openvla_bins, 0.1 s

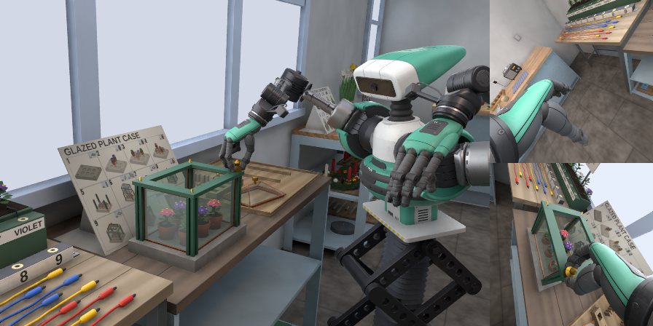R -20 10 1252, -5 96 26, -95 4 -32, 16, tips 11 31 123, 25 61 124, 5 63 125, -10 43 56, -22 42 51. L 303 52 807, -4 97 26, 81 -12 57, 96, tips 15 12 123, 21 -106 124, 4 -106 125, -13 -107 122, -28 -104 102. Base. Camera 550, 5 -96 -26

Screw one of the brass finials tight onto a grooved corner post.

128 128 128 128 128 128 46 128 127 128 128 128 128 128 129 128 128 128 128 128 128 128 128 128 128 128 128 128 255 128 128 128 128 128 128 128 128 128 128 128 128 128 128 128 128 128 128
